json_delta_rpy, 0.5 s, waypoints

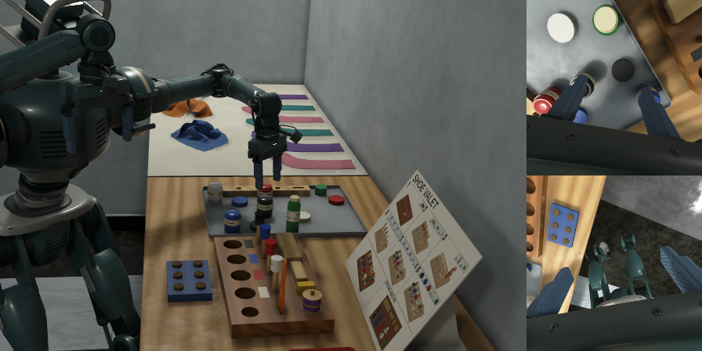R 397 -117 399, 0 0 -100, -10 -100 0, 110. L 351 441 144, 9 1 -100, 6 -100 0, 66. Base. Camera 1449 -822 859, -61 69 -39, 73 68 5

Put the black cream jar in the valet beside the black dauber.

{"right": {"position": {"x": -0.1, "y": 0.0, "z": 0.0}}, "left": {"position": {"x": -49.0, "y": 48.8, "z": -55.9}, "rotation": {"roll": -0.1, "pitch": -0.1, "yaw": 2.3}, "grip": 0.59}, "base": {"forward": 0.2, "left": -0.2, "turn_left": 0.0}}
